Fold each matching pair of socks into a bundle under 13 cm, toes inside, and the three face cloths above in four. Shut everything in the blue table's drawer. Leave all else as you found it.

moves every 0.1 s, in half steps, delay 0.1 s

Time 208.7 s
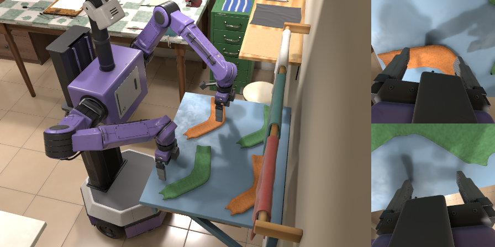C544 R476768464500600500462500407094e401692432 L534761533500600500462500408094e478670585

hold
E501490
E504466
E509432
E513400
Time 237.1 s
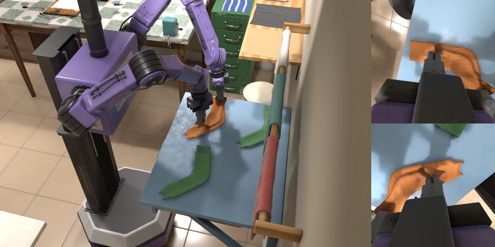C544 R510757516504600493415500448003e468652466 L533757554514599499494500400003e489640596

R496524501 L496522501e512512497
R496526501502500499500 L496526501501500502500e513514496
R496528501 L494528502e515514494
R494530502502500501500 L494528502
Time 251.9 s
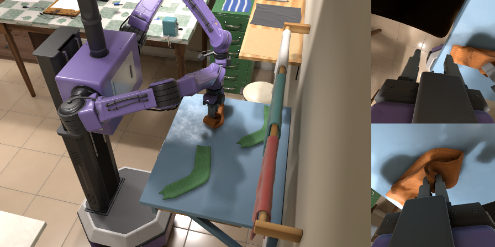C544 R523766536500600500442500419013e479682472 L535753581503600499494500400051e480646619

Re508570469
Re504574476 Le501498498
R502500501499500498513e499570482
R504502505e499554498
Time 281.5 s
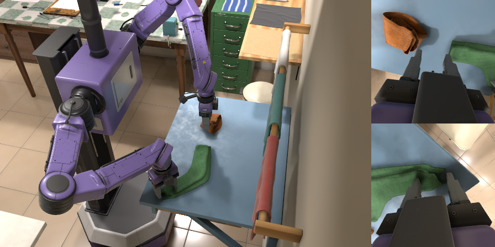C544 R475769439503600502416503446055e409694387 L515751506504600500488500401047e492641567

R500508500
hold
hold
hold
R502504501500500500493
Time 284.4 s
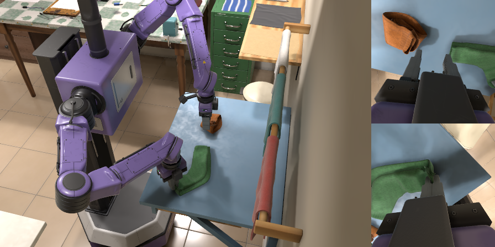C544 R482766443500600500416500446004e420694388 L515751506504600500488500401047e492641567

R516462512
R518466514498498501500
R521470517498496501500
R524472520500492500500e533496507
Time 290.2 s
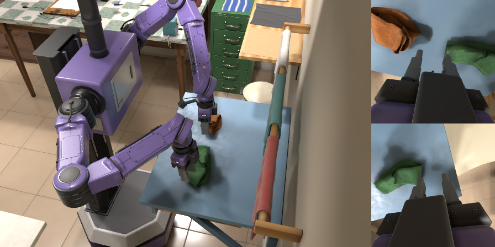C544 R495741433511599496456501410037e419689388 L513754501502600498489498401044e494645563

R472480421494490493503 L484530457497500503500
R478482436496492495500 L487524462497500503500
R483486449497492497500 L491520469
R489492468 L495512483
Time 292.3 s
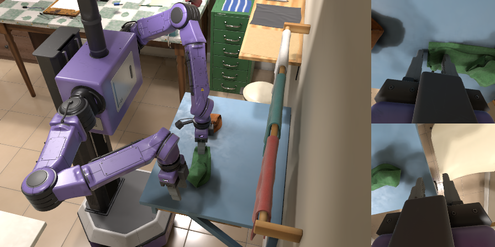C544 R489736414516599494465500406040e402690387 L509770490499600496490496401041e496655549

hold
R500500500 L499502498500500500494
L499502496502500499489
L498502494
L498502492504500499493e503508495
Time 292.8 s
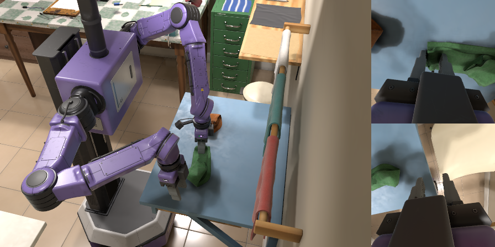C544 R488736414516599494465500406040e401690387 L509770489500600495490495401030e496655549

L500502492e503508495
L500502492502500501494
L500502492502500501500
L498502492502500501494
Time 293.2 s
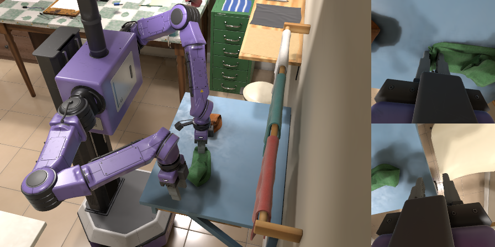C544 R488736414516599494465500406040e401690387 L509770488500600497490497401017e496656548

L498502492502500499500
L498502492502500499497
L498502492
L498502492502500499500
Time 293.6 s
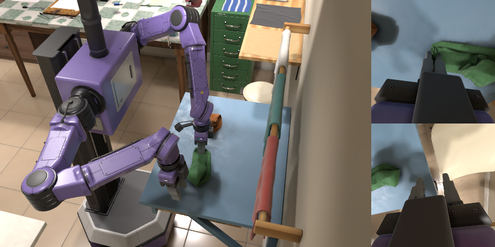C544 R488736414516599494465500406040e401690387 L509770487500600498490498401007e496656547

L498502492
L500502492502500499500
hold
L499502496
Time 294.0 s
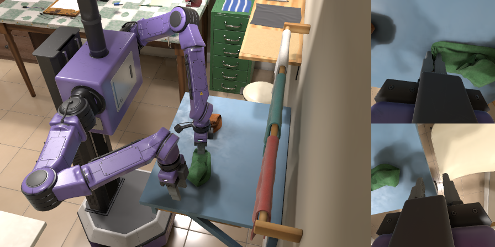C544 R488736414516599494465500406040e401690387 L508770486500600499490499401007e495657545

L499502498501500502495
hold
L500502500
hold
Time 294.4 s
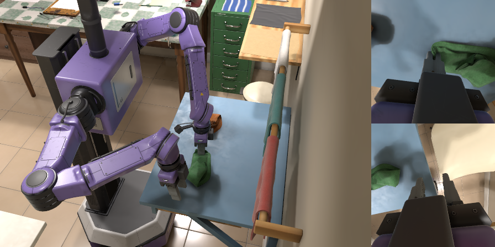C544 R488736414516599494465500406040e401690387 L508770485500600500490500401004e495657545

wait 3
L499490498
L498480494
L498468492500502500500
L498462492500504500500
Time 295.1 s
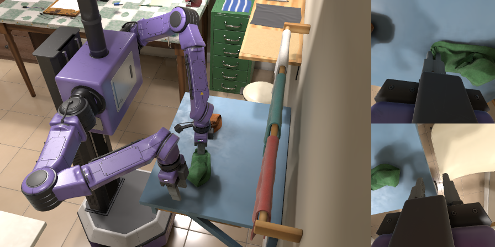C544 R488736414516599494465500406040e401690387 L508768485500600500490500401004e495657546

L497460490
L497462488500504500500
L495466483500506500500
L495468476500508500500
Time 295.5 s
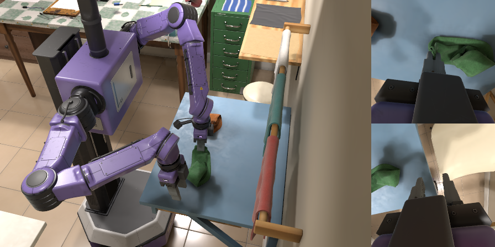C544 R488736414516599494465500406040e401690387 L508761483500600500488500401004e494653547

L493470469500510500500
L492472463502510499500
L489478460500512500500e497510482
L488484458500514500500e499516482
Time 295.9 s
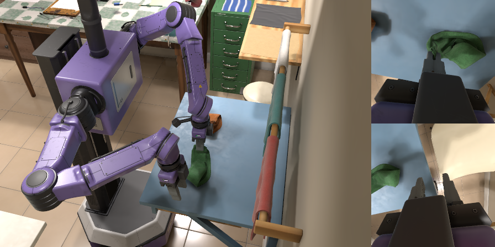C544 R488736414516599494465500406040e401690387 L507756478500600500482500402004e492653545

L489492460500514500500
L489498460500514500500
L488504458500516500500
L488506458498516499500
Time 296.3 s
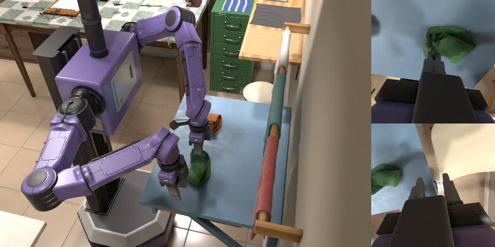C544 R488736414516599494465500406040e401690387 L505754471500600500474500403004e492656541

L489508460499516498500e502532477
L490510463499514498500e510538483
L489518468500512500500e515546486
L491524469498510501500e515548486
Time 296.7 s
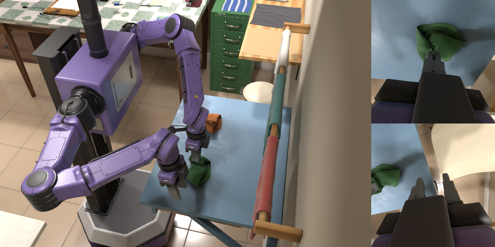C544 R488736414516599494465500406040e401690387 L503755463500600500465500406004e492661537

L492532471498510501500e515554486
L493536475500510500500e511554487
L492536479500508500500e506548486
L493532483e505542488
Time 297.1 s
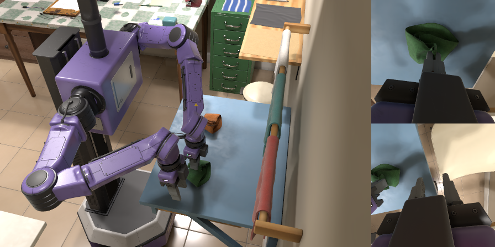C544 R488736414516599494465500406040e401690387 L501760458500600500459500409004e494671534

L495520491
L499510496499502498500
hold
L500500500
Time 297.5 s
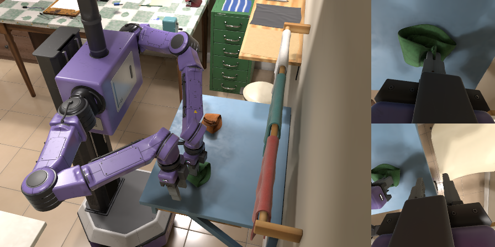C544 R488736414516599494465500406040e401690387 L500765456500600500457500410004e495676532

hold
hold
L499500496
L498502492e502514499
L497504490e503522497
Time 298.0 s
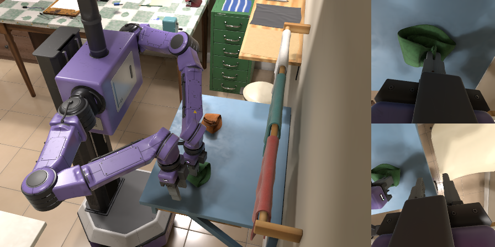C544 R488736414516599494465500406040e401690387 L500765455500600500457500410004e494676532

L497504490e504520499
hold
hold
hold
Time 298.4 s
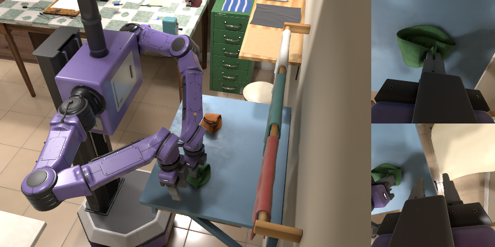C544 R488736414516599494465500406040e401690387 L500765454500600500457500410004e495679532

hold
hold
L496500495500500500510
L495500491500500500509
L493500491e507528502
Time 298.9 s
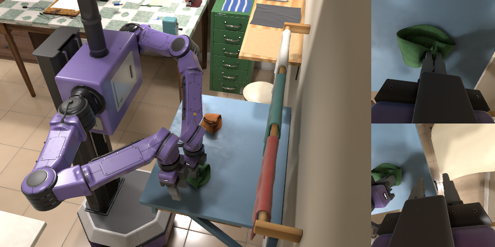C544 R488736414516599494465500406040e401690387 L500765453500600500457500410014e495679531

Le520550513
Le526566520
Le522568519
Le514572515
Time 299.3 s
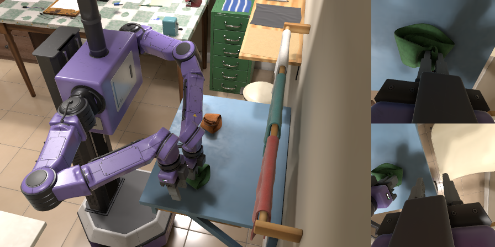C544 R489736414516599494465500406040e401690387 L499765452500600500457500410013e497686533

Re500506500 L499502498500500500513e506564513
L498500492e498540499
L494500487
L489500482
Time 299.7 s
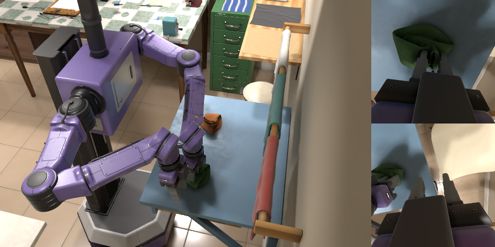C544 R489736414516599494465500406040e401690387 L499765452500600500457500410026e499697535

L488498479
L490496478
L491496482
L495498489
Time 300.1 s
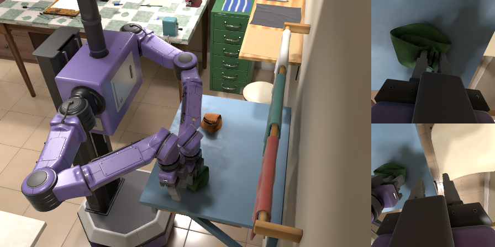C544 R488736414516599494465500406040e402690387 L497765448500600500457500410026e496697531

hold
hold
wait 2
L502488501
L503474503
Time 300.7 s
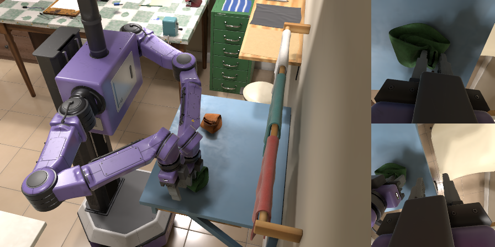C544 R488736414516599494465500406040e402690387 L497765447500600500457500410026e495697530

L504462505
L504458505e507484510
Re498498501 L504454505
L507454509
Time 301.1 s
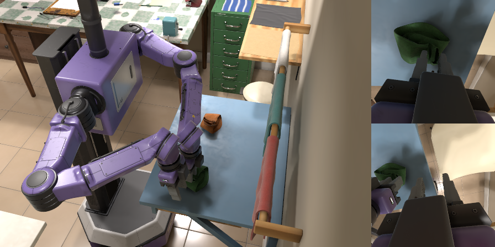C544 R488736414516599494465500406040e401690387 L497759448500600500457500410026e496694531

L511454516499500498500
L515450523497498497503
L523448537495496491500
L531446550494494487500
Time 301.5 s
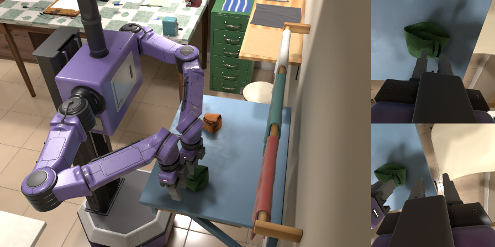C544 R488736414516599494465500406040e401690387 L499751450501600499457500410029e498691534

L538444562493492483500
L543444571492490479505e538454583
L547444578492490477500e535460588
L550446583491490476500e530462591
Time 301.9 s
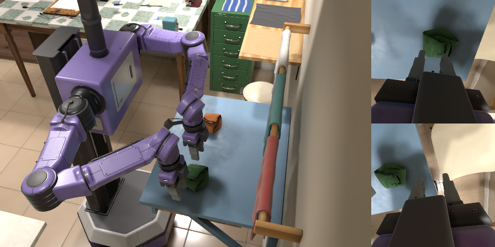C544 R488736414516599494465500406040e401690387 L505741460511599495461499408034e505682547

L550446583491490476500e522458592
L550450582493488475505e513456590
L546454576494488477500e507462583
L543458571494490479500e504474574
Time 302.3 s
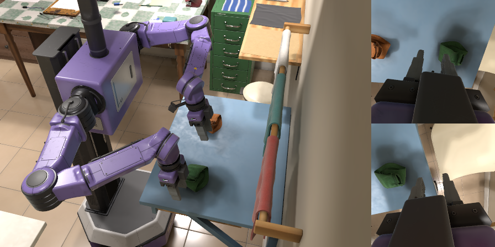C544 R488736414516599494465500406040e401690387 L514731475527596490467499406039e510675563

L536464561495492483500
L530470548498494484500
L518482528499496490500
L508492512
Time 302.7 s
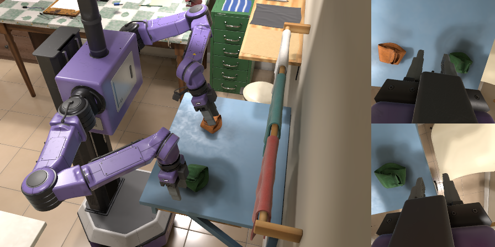C544 R488736414516599494465500406040e401690387 L521724486539591488472499404039e510670576

hold
hold
hold
L500498500
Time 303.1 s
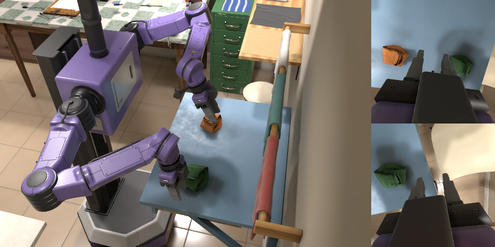C544 R488736414516599494465500406040e401690387 L522723487541591488473500404039e510669577

R500492500e500492500 L500492500e500494500
R500480500e500480500 L500480500e500482500
R500462500e500466500 L500464500e500466500
R498448501e500456500 L501448502e498452501
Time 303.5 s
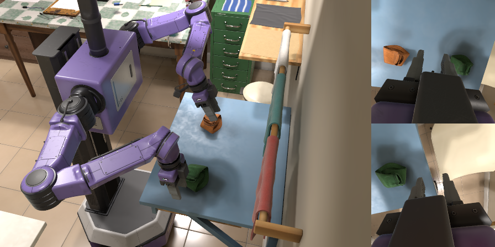C544 R489734414516599494465500406040e401689387 L522721487541591489473500404039e510668577

R498442501e500452500 L501440502e498446501
R500446500e500450500 L500444500e500448500
R500448500e500448500 L500446500e500448500
R500450500e500448500 L500450500e500450500
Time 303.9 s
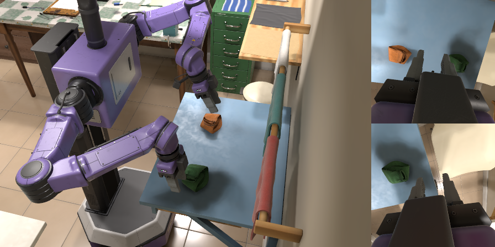C544 R488724414516599494465500406040e401681387 L522711488541591488473500404039e510659577

R501450502e500450500 L500450500e500450500
R501452502e500450500 L498452501e500452500
R500450500e500452500 L498452501e500450500
R500450500e500452500 L500452500e500450500
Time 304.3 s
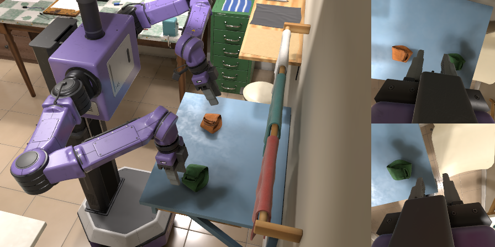C544 R488715414516599494465500406040e402671387 L522702488541591488473500404039e510650577

R500452500e500450500 L500452500e500450500
R500452500e500450500 L500452500e500452500
R500458500e498452501 L500458500e502458499
R500470500e498462501 L500472500e504468499
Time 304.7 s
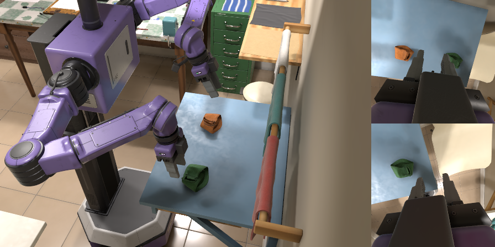C544 R488706414516599494465500406040e402663387 L522693487541591488473500404039e510641577

hold
hold
R500500500 L500500500
hold
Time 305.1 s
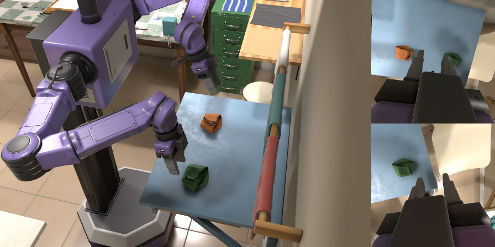C544 R488703414516599494465500406040e401658387 L522691487541591488473500404039e510637577

hold
hold
R509490518496492501500 L508492514504508501500
R520482534493484504500 L518488526509514502500
R531474552491476505500 L526482541515522502500
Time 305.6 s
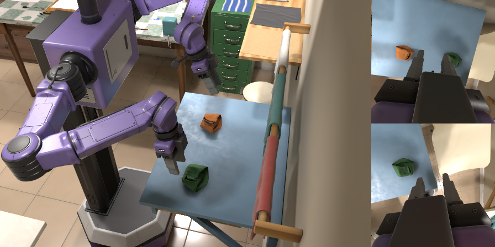C544 R489703414516599494466500406040e402658387 L522691488540591489472501404039e510637578

R537472558489472505500 L532480547517524501500e500506535
R540468561489470505500 L533478551519528501500
R541466565487470504500 L533476551519528501500
R542464569487468504500 L536476554521530500500
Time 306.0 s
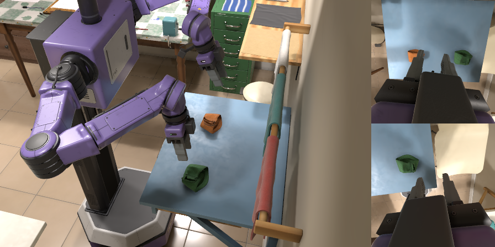C544 R495698424514598490482493402040e415656388 L527687496538592492458509410039e510638584

R543464571484466502500 L537474556522532498500e496504538
R544462575484464502500 L538474560522532496500e496506538
R546462576484464502500 L540474560522532496500e494506539
R549462578485464500500 L541476559521532494500e494506537
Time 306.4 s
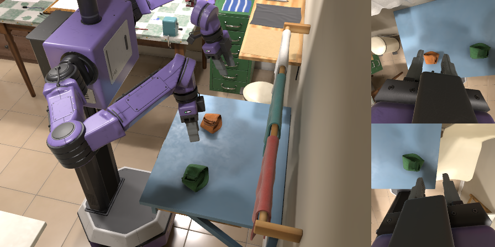C544 R502692436515598484502483401040e431650392 L533683505538593496441521422039e509639591

R550464575485464500500 L541476559521532494500e493508535
R550466573485464498500 L541478557521530492500e493510535
R550468573485464498500 L540480555520530490500
R549472571485466498500 L539482551518528491500
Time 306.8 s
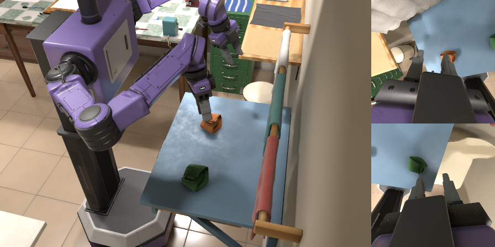C544 R511685450518596478524474407040e446645400 L541678516541591500428532438039e508640598

R551474569487468497500 L538484547518528491500
R554478566486468496500e557494555 L540486545516526489500
R555480563486468496500e556502557 L540488541514526490500
R560482564486468494500 L542490540514528490500
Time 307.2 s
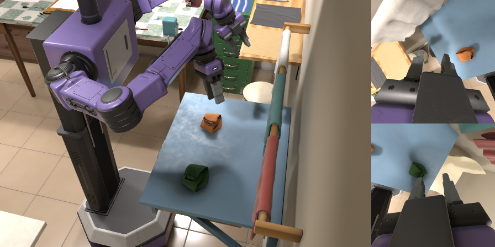C544 R521680463524593474543466416040e458641410 L548675525546589502421542456039e506642605

R564482565488468493500 L547492541513528488500e492530531
R570482565488466493500 L549490540511528487500e492534531
R572482565488466493500 L551492540511528487500
R576484564487466491500e545522571 L552492537511528487500
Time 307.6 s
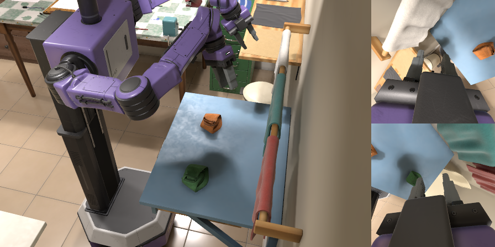C544 R532677475533590472557458430040e467642422 L556674532552585501418551474039e505647610

R576484564487466489500e541528572 L552492537511528487500
R578486563489466489500e536532571 L551492535509528487500
R577486561489468489500e530526570 L551492535508526485500
R576486557490470488500e525522568 L551492533506526486500
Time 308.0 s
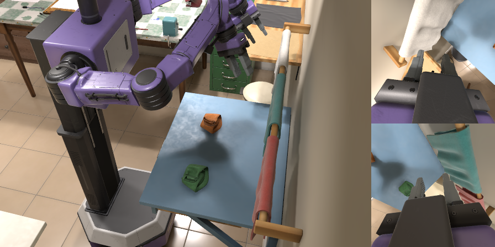C544 R546674486542586473568450447040e475646435 L566672539559581496419558492039e503652616

R574486556490470488500 L548492530506524486500
R570488551492472488500 L545492529504522486500
R565488548492472488500 L543494527505522488500
R560488543493476490500 L538494525503520489500
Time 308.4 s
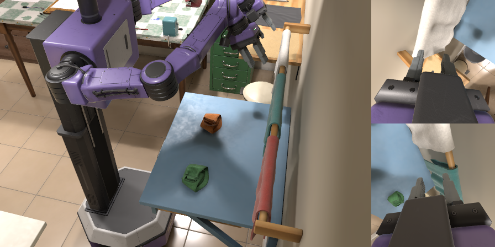C544 R559672497552582476573443463040e479649447 L575671545564576490424565506039e500655620

R555488541495478489500e505504548 L536496523501518489500
R549490534495482491500 L531496520501514489500
R539494528497484490500 L526496518502512491500
R525494516 L515498510501508496500
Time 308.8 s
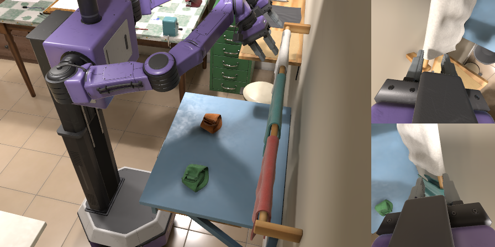C544 R569670505559578481575438476040e480649457 L581670549567572483430569516039e498657623

R512498505501494496500
hold
hold
hold
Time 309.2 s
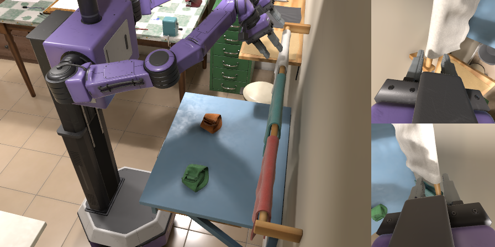C544 R572670507562577483574436480040e480649460 L583670551568571481432571519039e497657624

R502500499 L500502500498500492500
R504502499 L499506498496500485500
R504504499501500502500 L498510499494500479500
R504504499 L498510499493500475500
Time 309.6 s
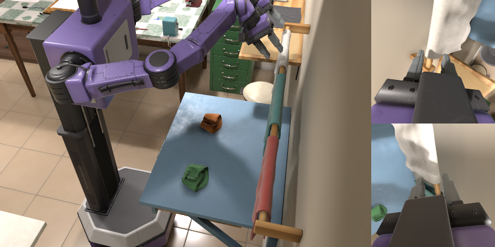C544 R572670507562577483574436480040e480649459 L584671550571568481435573518039e496658625

R504504499501500502500 L498510499492500471500
R505506496501500502500 L499510498491500469500
R505506496 L499512498492500471500e475524524
R505506496501500504497 L499512498492500471500
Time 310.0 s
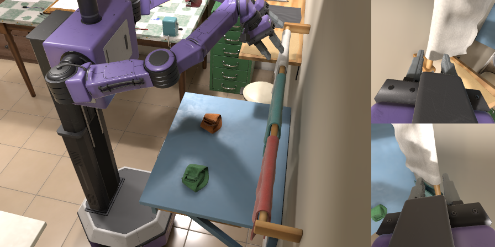C544 R573671507561577484575437479040e480649461 L583672550581554478448584514039e492660630

R508506498 L499510498492500471500
R508506498 L499510498491500469500
R506506498501500502500 L501512498491502469500
R505504496 L504512499491500469497
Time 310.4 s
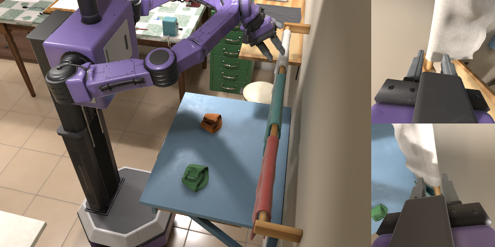C544 R575672506560579484576438479037e480649462 L583674550590537476464593510039e489664633

R505504496501500502500 L506510498491500469497
R505504496501500502500 L503510497492500471500
R504504499 L503508497494502479500e492528502
L502504499496502487500e494530500
